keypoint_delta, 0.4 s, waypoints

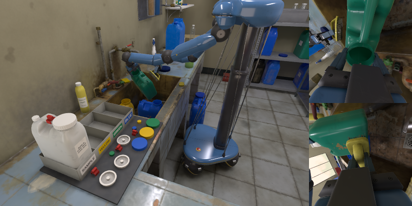R 3 666 1622, -36 60 -71, 18 80 58, 24. L -172 573 1414, 19 80 58, -77 49 -41, 76. Base. Camera 1039, -1 53 85, 100 1 0

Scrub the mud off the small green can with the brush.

R489517417501507505498492493 L500499499510495506493505497
